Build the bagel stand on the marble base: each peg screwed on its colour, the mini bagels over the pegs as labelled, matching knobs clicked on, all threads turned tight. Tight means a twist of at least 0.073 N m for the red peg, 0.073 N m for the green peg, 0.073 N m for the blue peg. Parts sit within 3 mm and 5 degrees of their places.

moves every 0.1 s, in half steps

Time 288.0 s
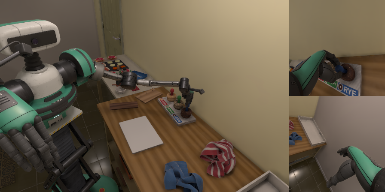C534 R442575317501600500584499446096t515488623i521606624m504606625r487607622l472604602e339550333 L575676494500600500450500414021t515472624i523436625m506435625r490459561l479460556e479634494

L501492502i500503500r500499498l500500498
L500490500m500503499
L500490500i500504499r500499498
L498498501t500494499l500499499
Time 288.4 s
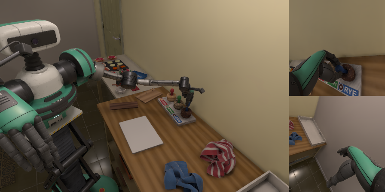C534 R442575317501600500584499446096t515488623i521606624m504606625r487607622l472604602e339550333 L575675494500600500450500414020t515471624i524436626m506435625r490458559l478460554e479633495

L498506501
L500512500t500493498r500500499
L500512500t501493498l501500499
L500510500
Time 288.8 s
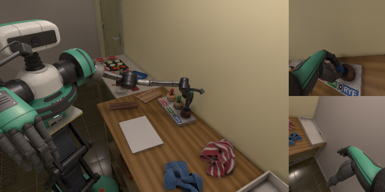C534 R442575317501600500584499446096t515488623i521606624m504606625r487607622l472604602e339550333 L575677494500600500450500414020t515471624i524437625m506436625r490458558l478459553e479634494

L500508500
L500506500
hold
hold
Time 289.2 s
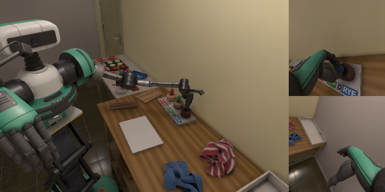C534 R442575317501600500584499446096t515488623i521606624m504606625r487607622l472604602e339550333 L575678494500600500450500414020t515471624i524437625m506436625r490458558l479459552e479634494

hold
Lt500496499i500502499m500502499
Lt500499500i500500501m500500501
Lt500501500i500499500m500499500
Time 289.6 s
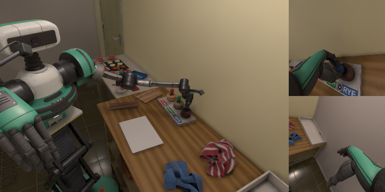C534 R442575317501600500584499446096t515488623i521606624m504606625r487607622l472604602e339550333 L575678494500600500450500414021t515472624i524437625m506435625r490458558l479459552e479634494

L500496500t500502500i500498500m500498500
L500484500t500502500i500497500m500497500
L500472500t500503500i500497500m500497500e503488509
L500470500i500496500m500497500r500500502l500501502
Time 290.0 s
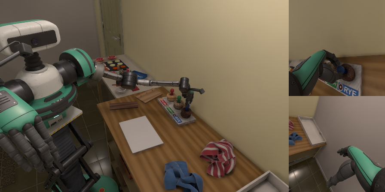C534 R442575317501600500584499446096t515488623i521606624m504606625r487607622l472604602e339550333 L575676494500600500450500414025t515474624i524434625m506433625r490458558l479459552e479633495

L498476501l500501504
L500486500r500502506l500501503
Lr500501505
L500498500i499500500r500501505l500500502
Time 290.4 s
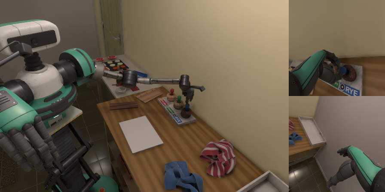C534 R442575317501600500584499446096t515488623i521606624m504606625r487607622l472604602e339550333 L575672494500600500450500414030t515476624i524431625m506431625r490460563l478460556e480632496

Lr500500502
Lt500497500i500503500m500503500r500500502l500501504
Lt500491500i500508500m500508500
Lt500495499i500502499m500502499
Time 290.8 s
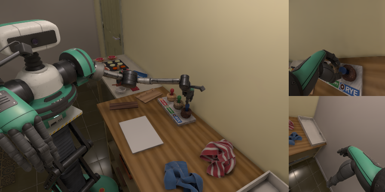C534 R442575317501600500584499446096t515488623i521606624m504606625r487607622l472604602e339550333 L575672494500600500450500414020t515471624i524436625m506435625r490460566l478461560e480632496

Lt502482495i499508498m499508497r500500498l501499499
Lt500498500i500504500m500504500r499500500l501500500
Li500502501m500503501r500500501
Lt499504502i500501501m500502501r500500501
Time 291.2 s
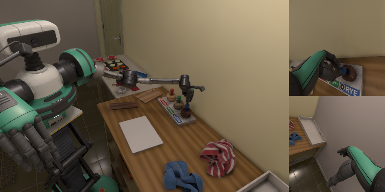C534 R442575317501600500584499446096t515488623i521606624m504606625r487607622l472604602e339550333 L575672494500600500450500414012t515466624i524439625m506439625r490460566l479461560e480632496

Lt501492498i499504499m500504499l500500499
Lt503475490i498513495m499512494r500500497l500500498
Lt500498500i500501500m500501500r500500499l500499500
L500500500t500492498i500504499m500504499r500500498l500499499
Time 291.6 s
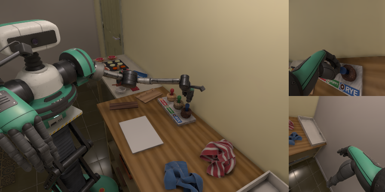C534 R442575317501600500584499446096t515488623i521606624m504606625r487607622l472604602e339550333 L575672494500600500450500414000t516456621i523444624m506445623r490460565l479461559e480632496

L500504500t499511504i501496502m501495503r500500502l500500501
L500508500
L500512500m500496502
L500514500m500498501
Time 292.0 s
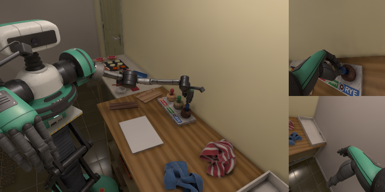C534 R442575317501600500584499446096t515488623i521606624m504606625r487607622l472604602e339550333 L575674494500600500450500414008t515464624i524441625m506442625r490460566l479461559e479632495

L500516500
L500516500
L497518499
L497522499
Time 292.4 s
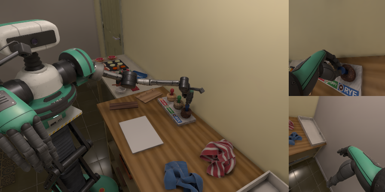C534 R441575317502600500584499446096t515488623i521606624m504606625r487607622l472604602e339550333 L575675494501600500450501414009t515465624i524441625m506442624r490460566l479461559e479633495

L499528498
L499534498m500499502
L499534498
Lm500498503
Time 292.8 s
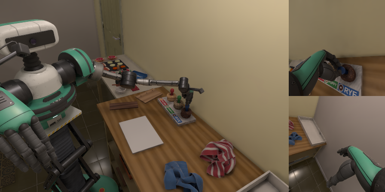C534 R440575317502600500584499446096t515488623i521606624m504606625r487607622l472604602e339550333 L575676494502600500450501413009t515465624i524441625m506442624r490460566l479461559e479633495

hold
Lm500498503
Lm500497504
L499528498t500503500i500496500m501493504
L499508498t500510500i500491500m501486504
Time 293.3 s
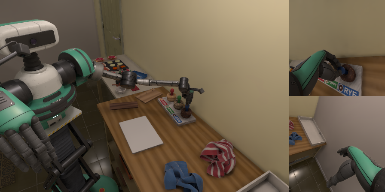C534 R441575317502600500584499446096t515488623i521606624m504606625r487607622l472604602e339550333 L575676494502600500450501414010t515466624i524440625m506442624r490460566l479461559e479633495

L499488498t500516500i500488500m501479504
L502480499t500513500m500484501
L500478500t500505500m499497498
Lm499504498
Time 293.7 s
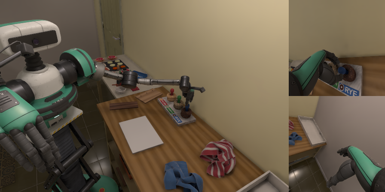C534 R442575317501600500584499446096t515488623i521606624m504606625r487607622l472604602e339550333 L575673494500600500450500414039t515480624i524429626m507423627r490460566l479461559e479632495

Lt500498500
L500504500
L503512501
L502514499
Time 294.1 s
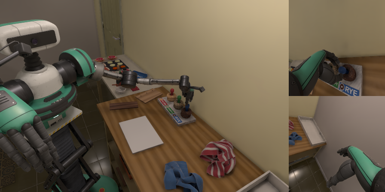C534 R442575317501600500584499446096t515488623i521606624m504606625r487607622l472604602e339550333 L575673494500600500450500414036t515479624i524428626m506428626r490460566l479461559e479632495

L500514500
L498516501
L498520501
L498514501
